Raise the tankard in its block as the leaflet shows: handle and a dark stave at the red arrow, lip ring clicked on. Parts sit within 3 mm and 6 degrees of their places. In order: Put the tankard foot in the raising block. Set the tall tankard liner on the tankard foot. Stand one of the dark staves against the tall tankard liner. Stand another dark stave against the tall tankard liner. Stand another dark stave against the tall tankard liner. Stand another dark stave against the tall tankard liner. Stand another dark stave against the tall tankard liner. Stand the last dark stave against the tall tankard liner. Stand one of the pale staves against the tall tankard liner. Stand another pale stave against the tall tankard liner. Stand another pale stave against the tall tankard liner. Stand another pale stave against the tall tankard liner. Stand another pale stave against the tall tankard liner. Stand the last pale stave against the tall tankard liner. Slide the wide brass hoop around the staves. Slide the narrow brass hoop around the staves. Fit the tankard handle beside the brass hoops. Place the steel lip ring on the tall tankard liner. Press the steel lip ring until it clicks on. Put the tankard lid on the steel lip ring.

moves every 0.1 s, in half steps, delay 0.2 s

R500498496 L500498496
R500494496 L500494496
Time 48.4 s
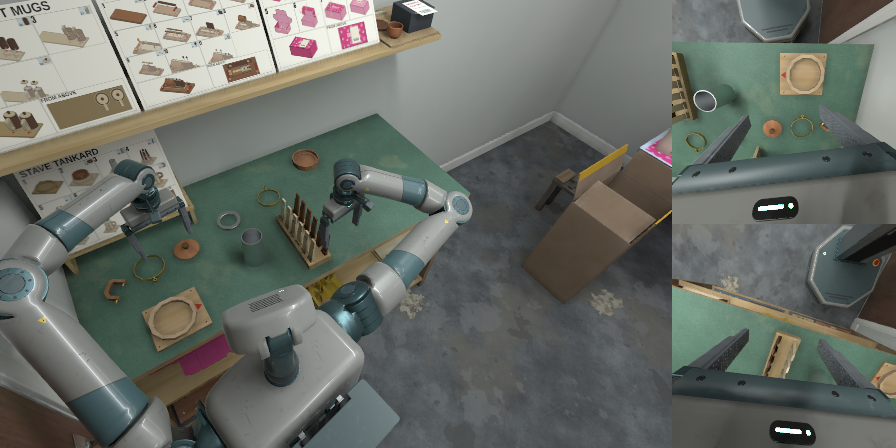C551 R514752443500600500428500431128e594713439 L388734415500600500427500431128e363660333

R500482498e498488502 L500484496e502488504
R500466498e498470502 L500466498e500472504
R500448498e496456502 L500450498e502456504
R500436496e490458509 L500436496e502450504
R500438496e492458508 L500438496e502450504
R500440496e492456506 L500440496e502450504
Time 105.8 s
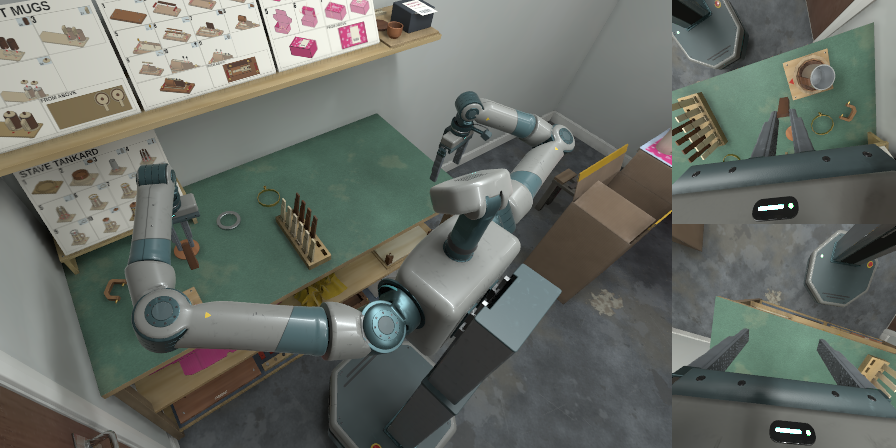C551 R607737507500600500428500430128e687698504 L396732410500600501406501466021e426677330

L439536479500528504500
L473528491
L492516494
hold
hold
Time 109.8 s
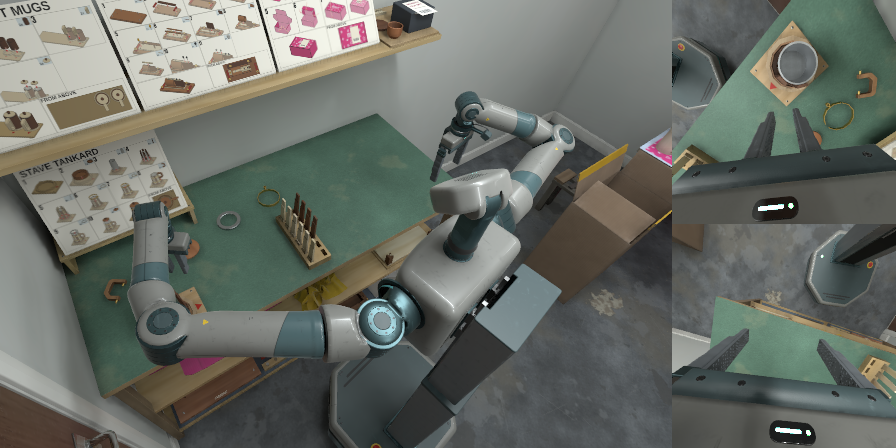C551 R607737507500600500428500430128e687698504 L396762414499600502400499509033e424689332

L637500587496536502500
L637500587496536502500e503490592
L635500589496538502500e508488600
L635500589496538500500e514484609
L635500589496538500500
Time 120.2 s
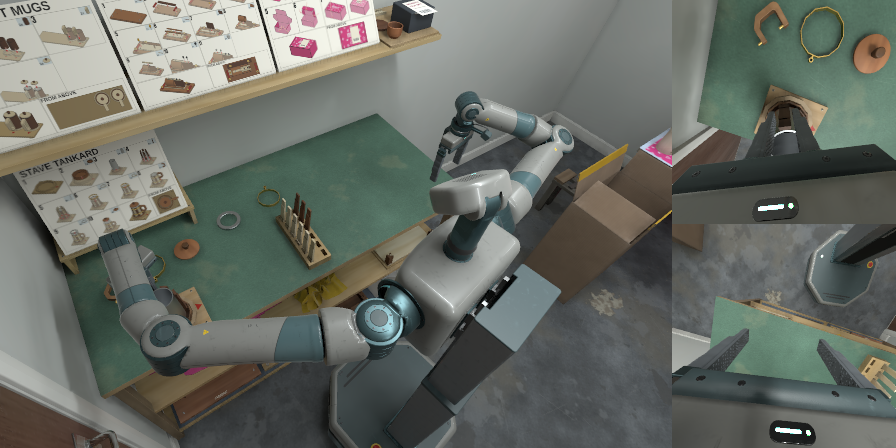C551 R607737507500600500428500430128e687698504 L368775396497600502543499590029e424701328

L502486500
L502472500
L502450500
L506436502500498500500
L531436522500492500500e502470504
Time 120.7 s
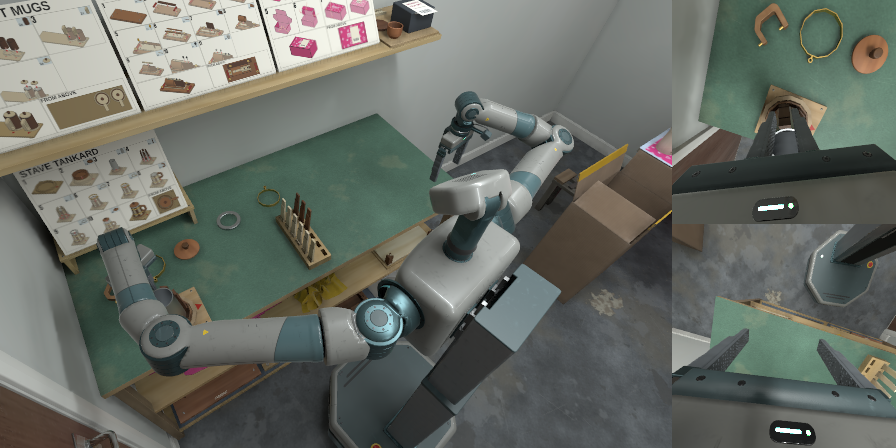C551 R607737507500600500428500430128e687698504 L368771396497600502543499590029e424699327

L565450547500484500504e500474508
L598472573498476500500e499482520
L617486588498472500500e498488532
L625498595498470500500e497494546
L628498597500468500500e497490554
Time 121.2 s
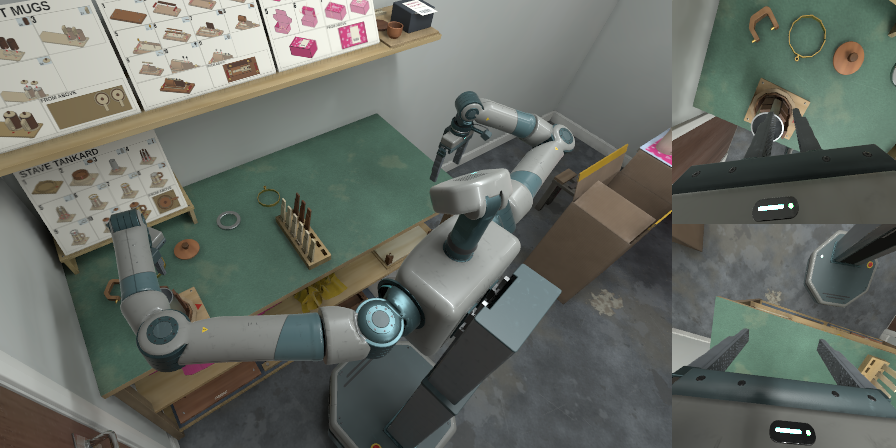C551 R607737507500600500428500430128e687698504 L382762406496600501532500595033e424694329

L628498597500468500500
L630498597500468500500
L630500597500468500500
L630500597500468500500e505492596
L628500597500468500500
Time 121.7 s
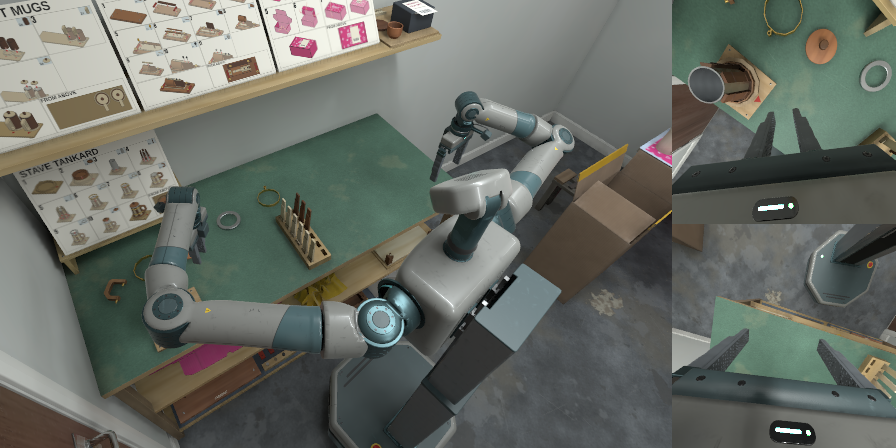C551 R607737507500600500428500430128e687698504 L409762427494600500509501600033e423693343

L628498597500468500500
L628498597500468502500
L627500595500468502500e527494619
L627500595500470502500e535492624
L627500595500470502500e543492626
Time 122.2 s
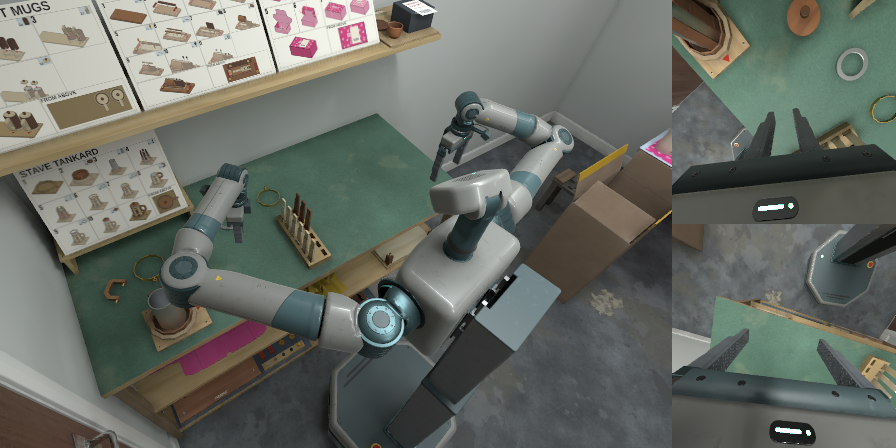C551 R607737507500600500428500430128e687698504 L437762449493600498485501599033e427691366

L627500595500468502500e551498627
L627498595502468502500e559498627
L628500597502468502500e569500628
L625502595502470502500e577498624
L619510590502470502500
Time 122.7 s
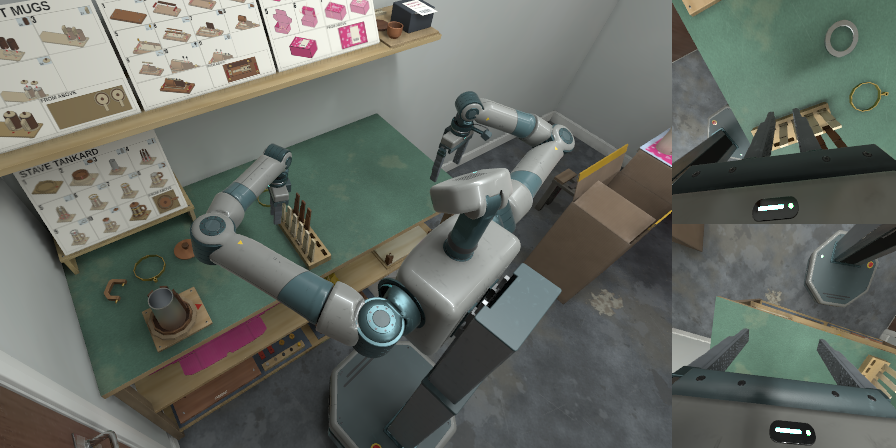C551 R607737507500600500428500430128e687698504 L464763470492600496462501592033e438689394

L607518580502474502500
L577528556502482502500
L546532532502490500500
L517526509
hold
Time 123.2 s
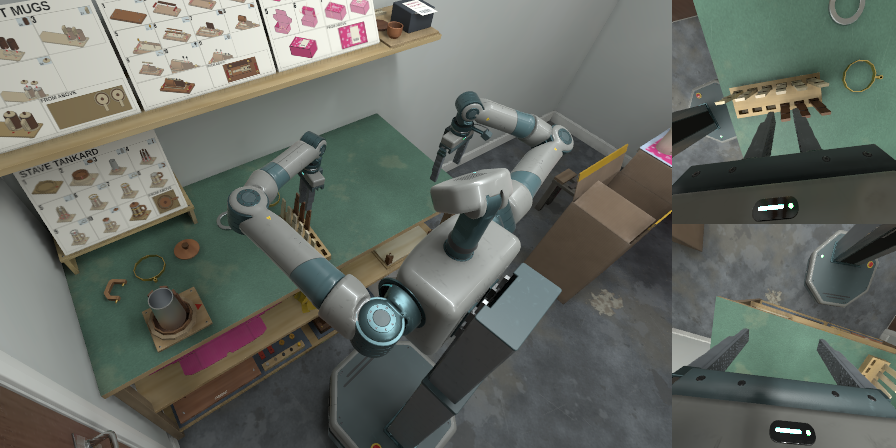C551 R608737508500600500428500430128e687699504 L485767486491599494446500584033e452692413

hold
hold
hold
hold
L500498498
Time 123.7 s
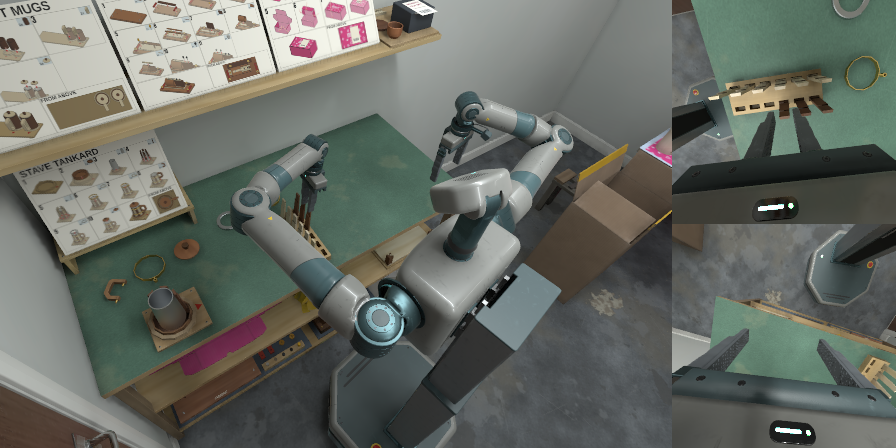C551 R607737507500600500428500430128e687698504 L485769486492600495446500584033e453693414

L500504496
L500516496
L498530496
L498540496
L496540494500498500500
L496538494
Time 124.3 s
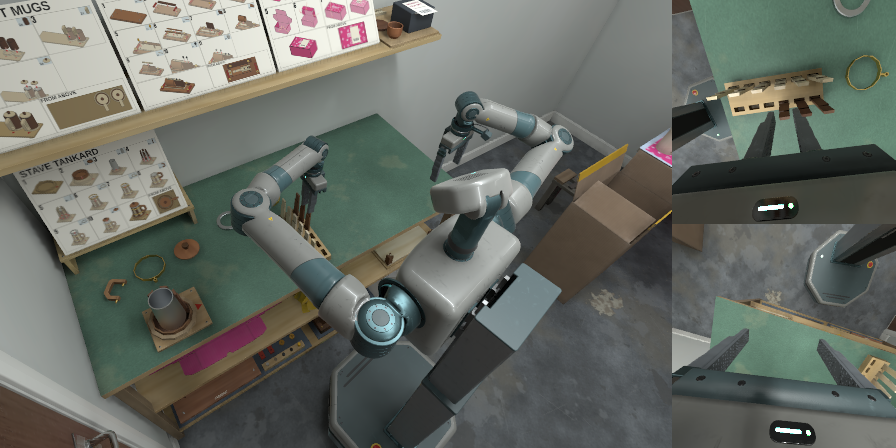C551 R607737507500600500428500430128e687699504 L485772486492600495446500584033e452696414

L498528494
Le504508506
hold
hold
hold
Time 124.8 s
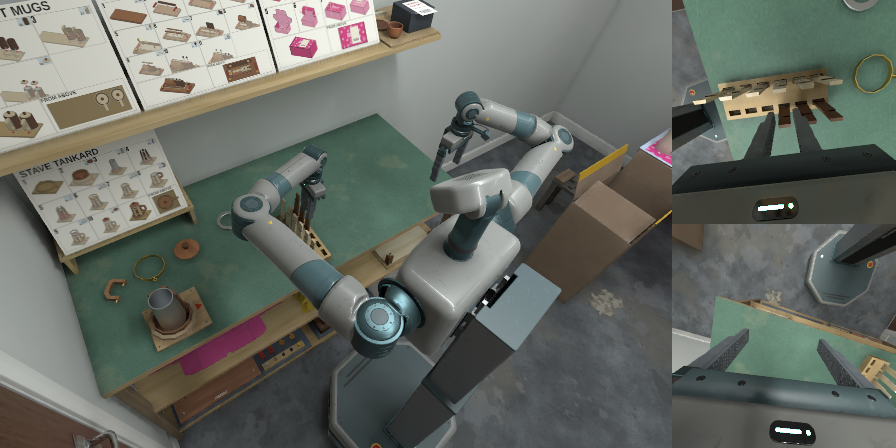C551 R607737507500600500428500430128e687698504 L485779486492600495445500584033e452699414

L500498498500500500467
hold
hold
L500498496
hold
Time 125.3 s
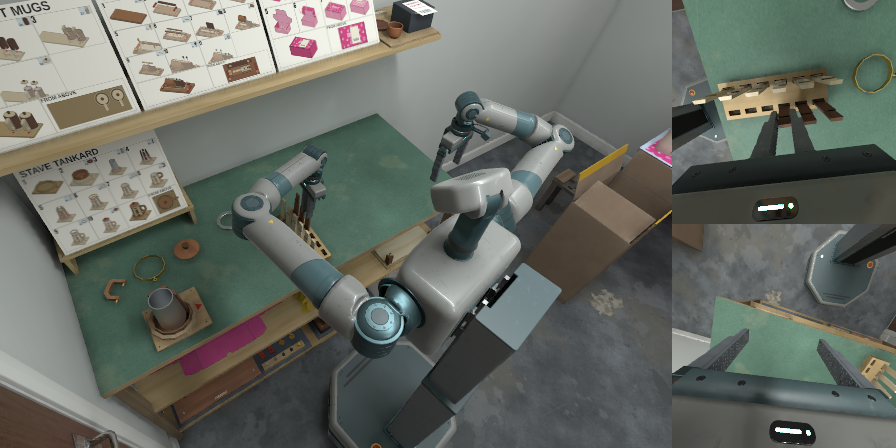C551 R607737507500600500428500430128e687698504 L485779486492599495445500584021e453699414

hold
hold
hold
L498498496
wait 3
L498484498
L498466498
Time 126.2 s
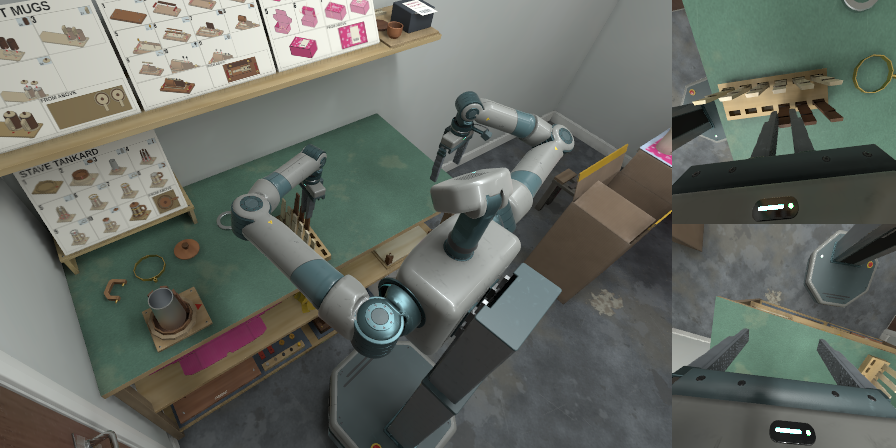C551 R607737507500600500428500430128e687698504 L485779486492600495445500584021e452699413

L500438498
L506418498
L533408510502500502500e521444515
L563412523504500504500
L594426539506502504500
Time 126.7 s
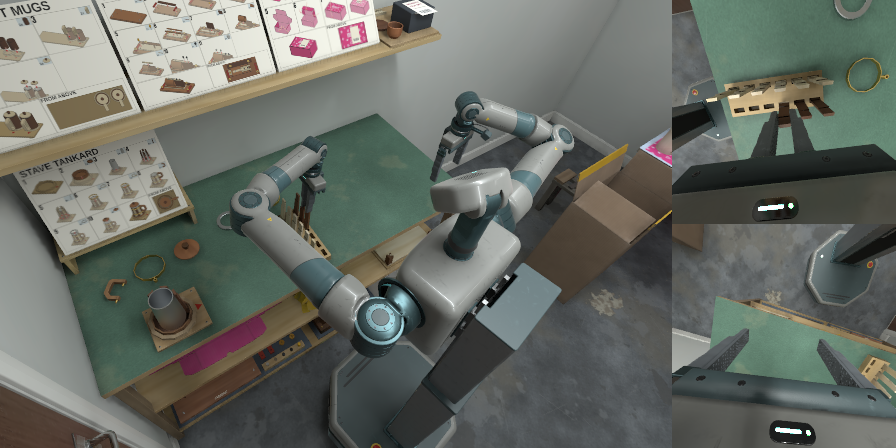C551 R607737507500600500428500430128e687698504 L485767486492600495445499584021e453692413

L611438544508502504500
L603440544512500505500
L578436534516500505500
L508438508516500505500e504456494
L441446479512502503500
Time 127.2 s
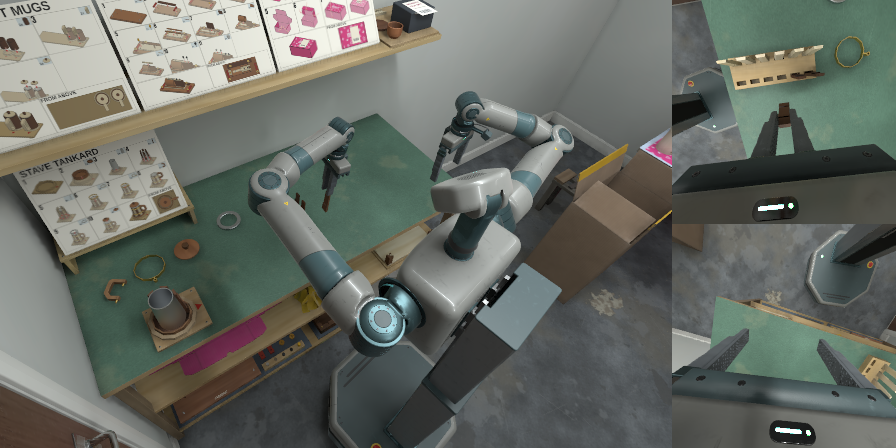C551 R608737508500600500428500430128e687698504 L506752496487599502446491584021e465683424

L386456458510500503500
L369462451510500503500
L369464451510500503500
L375466449508500506500e429486410
L379472441508500506500e433490408
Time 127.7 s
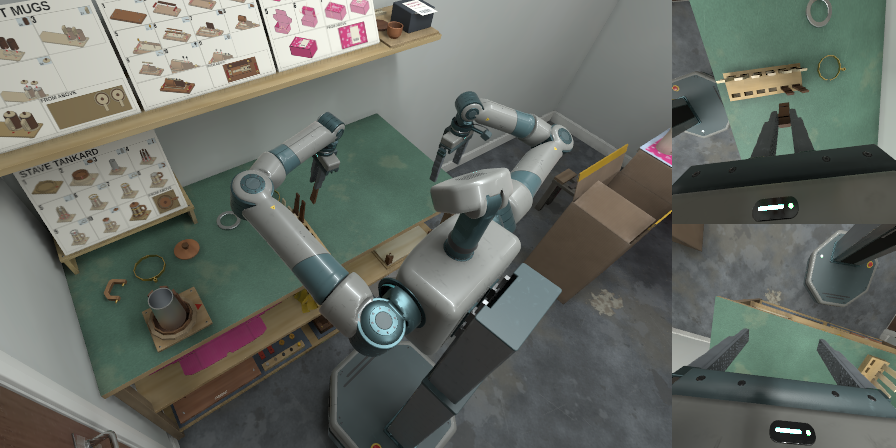C551 R607737507500600500428500430128e687698504 L486743489485598511447482583021e452677409

L380480431508500506500e432494398
L383490418508500504500e432506390
L389498410508500504500e435512383
L395504406508500504500e441516379
L397504404506500506500e449518381
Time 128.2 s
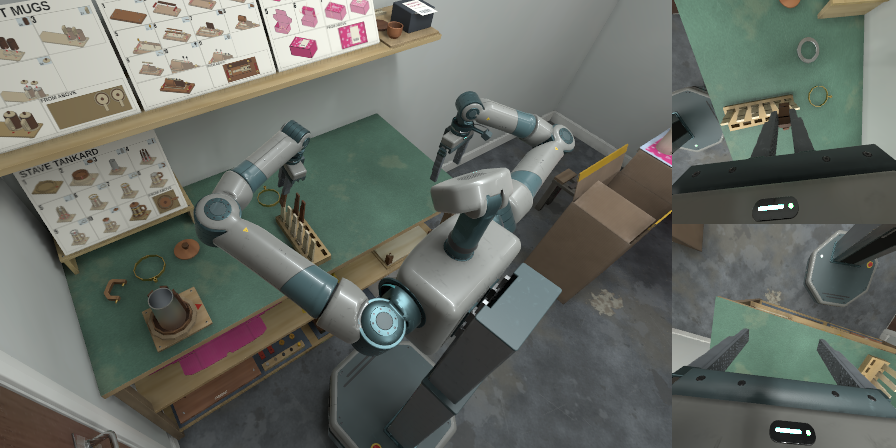C551 R607737507500600500428500430128e687698504 L461739475482597518447475581021e436676386

L399504403506500504500e455520374
L399504403506500504500e463520376
L399506403508500504500e469524372
L396506402508498506500e477524373
L396506402508498504500e483530369
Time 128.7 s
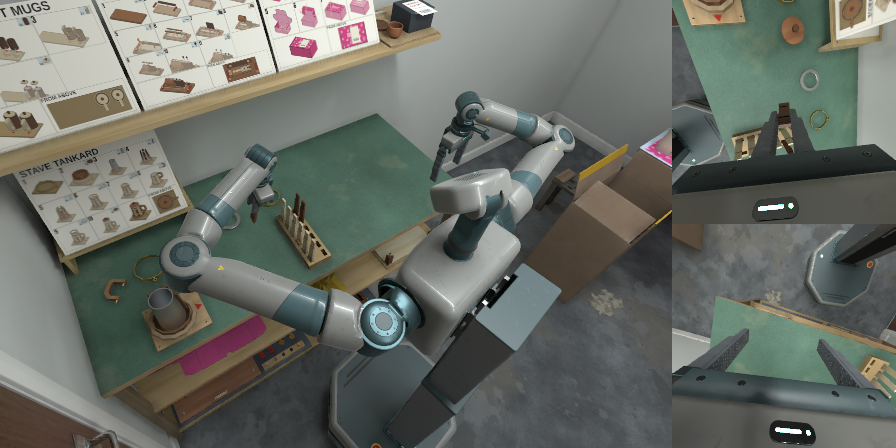C551 R607737507500600500428500430128e687698504 L438740455479595523449469580021e426680358

L396506402508500504500e491528374
L399506403508500504500e497530378
L399506403508500506500e504528384
L399506403508500506500e510528385
L397504404508500506500e514526393
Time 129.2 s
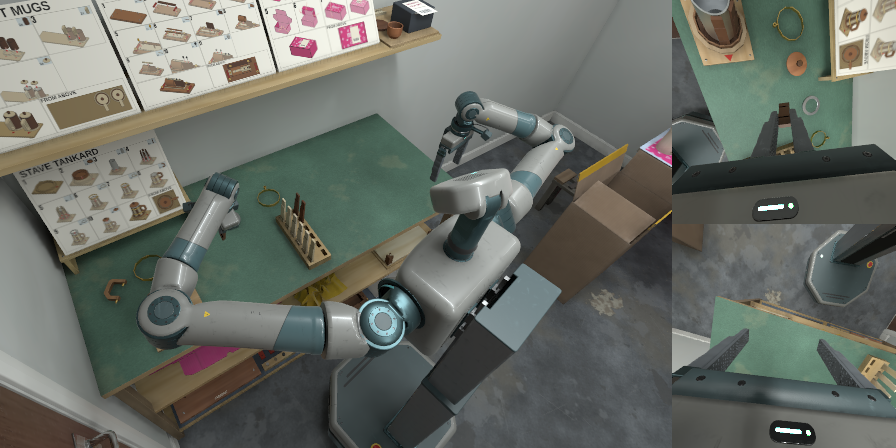C551 R607737507500600500428500430128e687698504 L416742434476593529449462578021e424686330

L399504403508498504500e518526399
L399504403508498504500e523522403
L399506403508500506500
L397504404508500506500
L399504403508500506500
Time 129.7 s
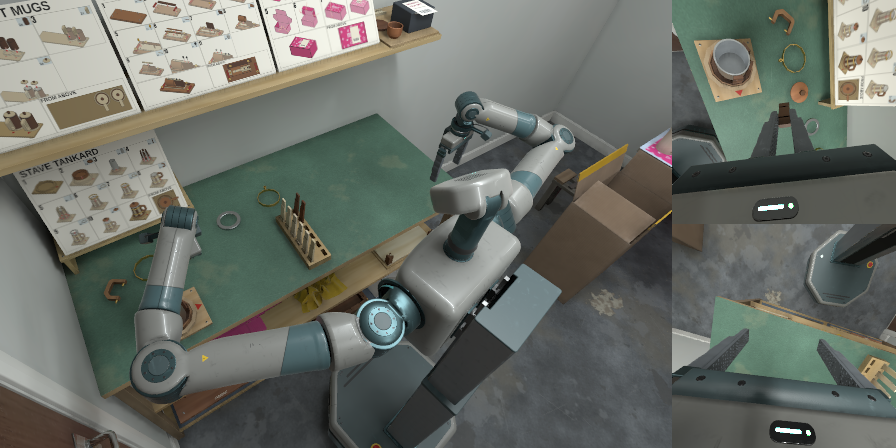C551 R607737507500600500428500430128e687698504 L393744414474590535450456575021e428692307

L399504403508498506500
L399504403508498506500
L401508403
L409522405492500494500e504500494
L423540408475500481500
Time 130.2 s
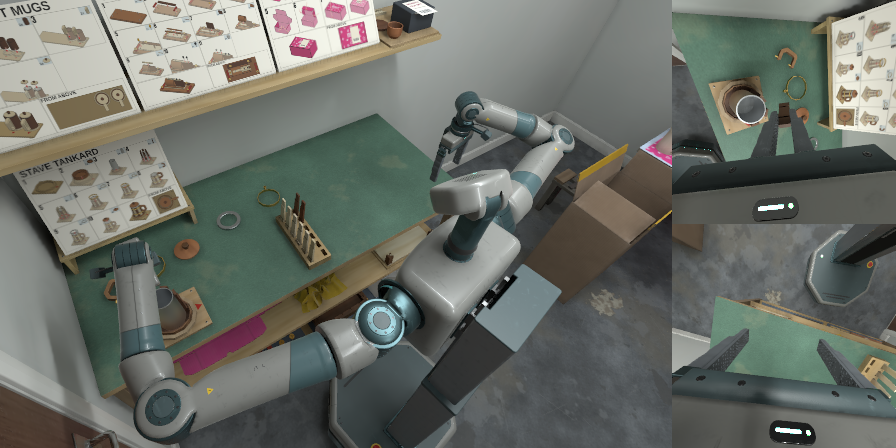C551 R607737507500600500428500430128e687698504 L371745394471587540451450572021e434696293

L450558427454498468500
L481566449440498461500
L513570475440498463500
L530568492450500473500
L538560506469500484500
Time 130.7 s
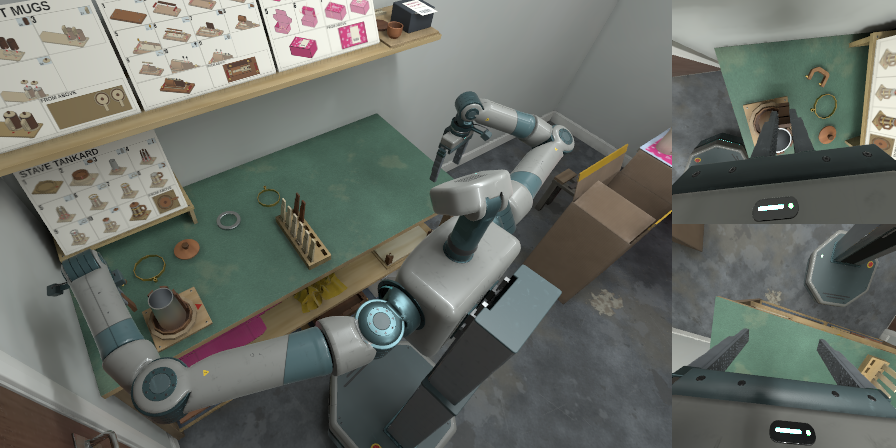C551 R607737507500600500428500430128e687698504 L360757379491599512444485582021e427694311

L535548510
L525528509
hold
hold
hold
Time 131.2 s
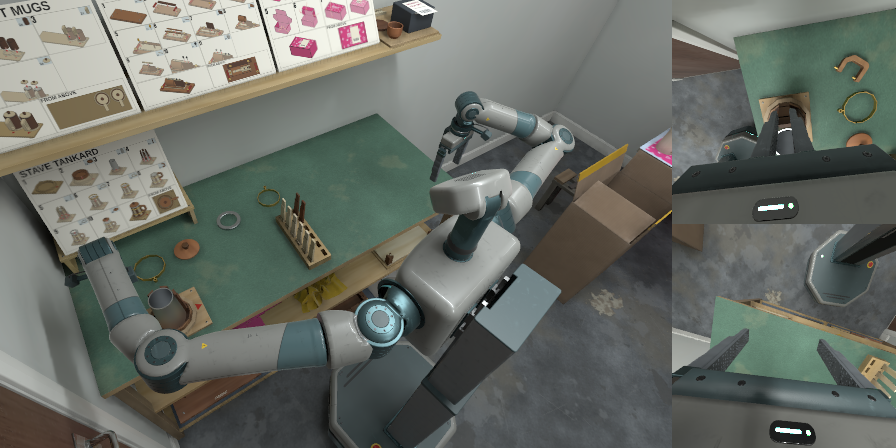C551 R607736507500600500428500430128e687698504 L366767380498600499444500583021e425697318

hold
hold
L504496500
hold
L504498500
hold
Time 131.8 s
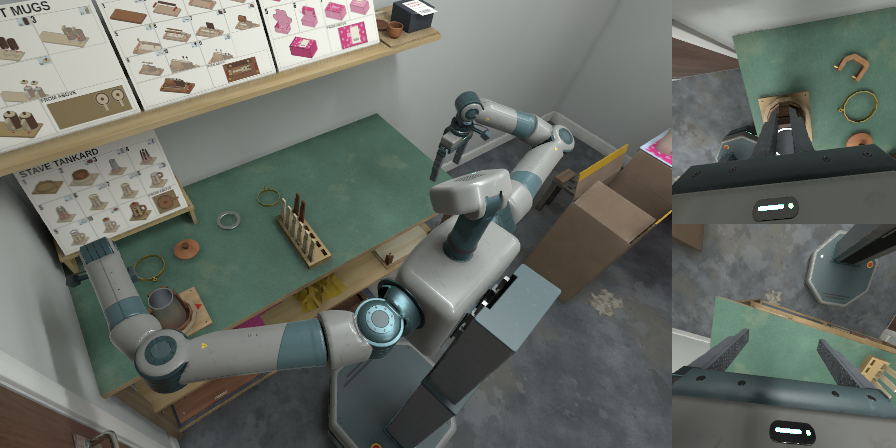C551 R607737507500600500428500430128e687698504 L366767381498600499444500583021e425697318

hold
L510506503500498502500
L516514507498498504500e500500500
L516520507e500502500
L512518505e498500506
L508518504
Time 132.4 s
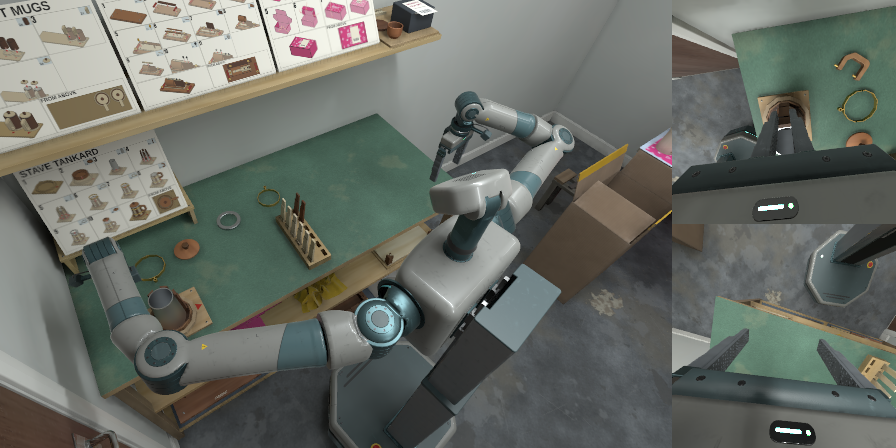C551 R607737507500600500428500430128e687698504 L368769382497600498443500582021e425697318

L506522502
L504522500
L502520498
L502512498
hold
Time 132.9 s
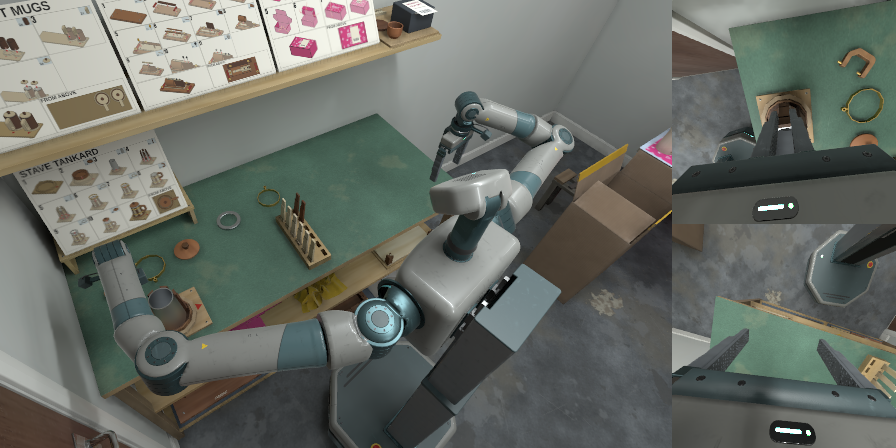C551 R607737507500600500428500430128e687698504 L369774382497600498443500582021e425698318

hold
L502500498498500500510
L502500498500500500508
hold
hold
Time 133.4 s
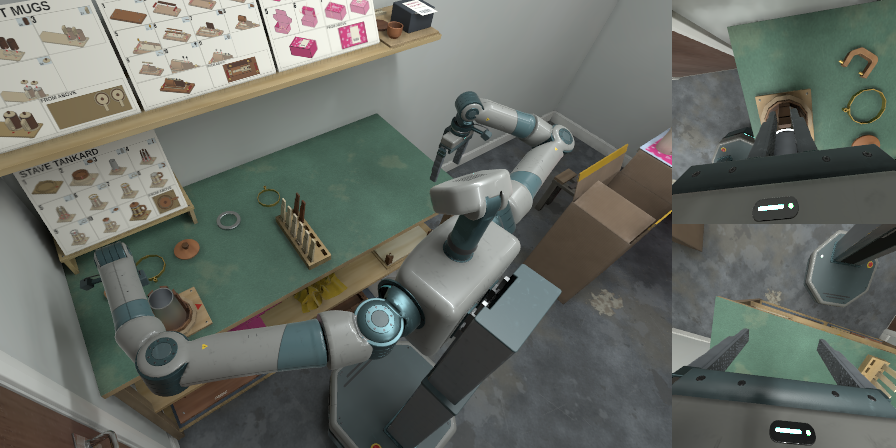C551 R607737507500600500428500430128e687698504 L369775382496600497443500582029e425699318

L502496498
L502486498
L502472500
L502450500
L506436506
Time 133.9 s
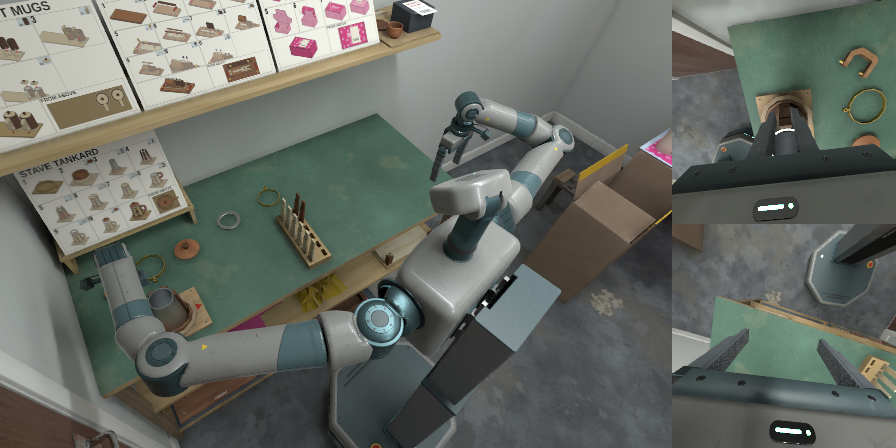C551 R607737507500600500428500430128e687698504 L369773382496600498443500582029e425698317

L532438528
L561450561498500502504
L591472591e494484536
L608486610e491484555
L617496620498502500500e492486565
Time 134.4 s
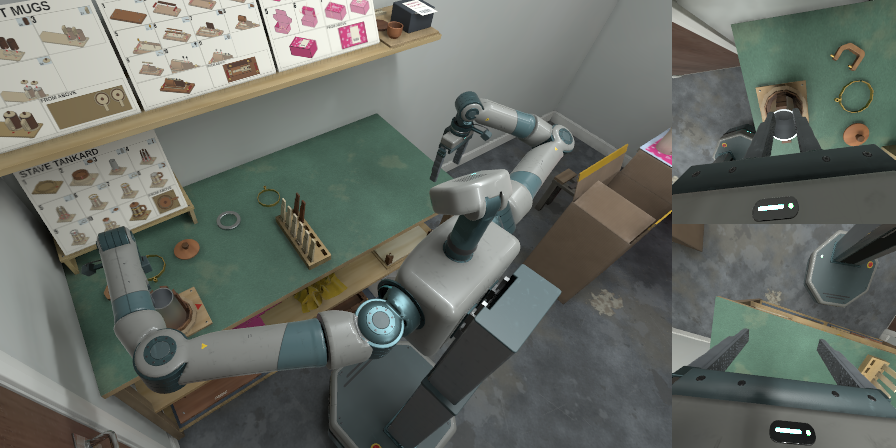C551 R607736507500600500428500430128e687698504 L377762391495600497443499582033e425694319

L621500622e490490581
L619498622e493490587
L619500620500500500500
L619498620
L621500620500502500500
